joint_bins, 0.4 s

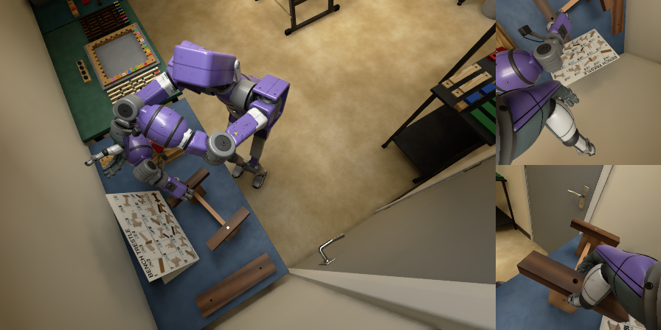R joints 105 31 -85 90 -73 64 162, 470 6 1004, -26 -2 -97, 22 97 -8, 38, tips 14 20 124, 21 73 125, 4 73 126, -12 73 122. L joints 132 -1 -65 76 55 -93 -124, 590 -122 1372, 97 -25 0, 0 -2 100, 87, tips 15 4 124, 21 -98 126, 4 -98 125, -13 -98 122. Torso joints 460. Base. Camera 587 465 2111, -29 -23 -93, -49 87 -6

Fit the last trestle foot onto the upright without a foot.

126 127 127 127 127 127 127 62 130 138 121 128 121 125 128 124 126 128 126 127 128 128 128 128 128 128 128 231 128 128 128 128 128 128 128 128 128 128 128 128 128 128 128 128
